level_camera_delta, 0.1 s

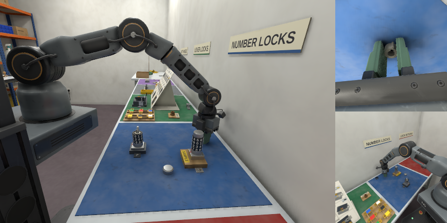R 167 323 607, 0 100 0, 71 0 -70, 19. Base. Camera 338, 2 32 95, 100 -5 0

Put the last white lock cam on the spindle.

R499498500500500500481
